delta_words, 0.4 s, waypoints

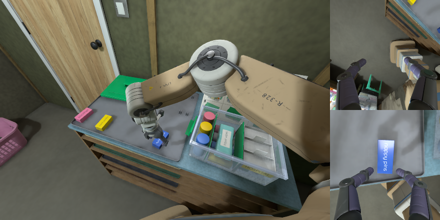R -36 545 334, 11 98 18, 86 0 -52, 53, tips 0 -35 146, 0 34 147. L -439 217 143, 0 100 0, 95 0 31, 91, tips 0 54 146, 0 -53 147. Base. Head -18 46. Camera 601, 0 72 69, 100 0 0

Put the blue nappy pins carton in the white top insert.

R down 18 tipaway 0 open 1t500501500i500500500 L right 0 open 1t500501500i500500500 B500500500 E500500
